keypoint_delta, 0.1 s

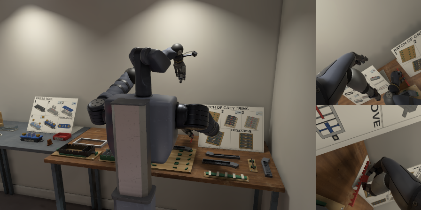R 228 634 1570, 62 77 -17, 27 0 96, 10, tips 15 29 124, 15 64 125, 7 44 65, -10 41 58, -22 41 52. L 153 239 1554, 0 100 0, -25 0 -97, 96, tips 15 12 123, 21 -106 124, 4 -106 125, -13 -107 122, -28 -104 102. Base. Camera 705, 0 25 97, 100 2 0

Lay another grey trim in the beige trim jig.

R497522521524480505518480486t501506498i500494499m500500501r500500500l501499500 L500500500 B500500500
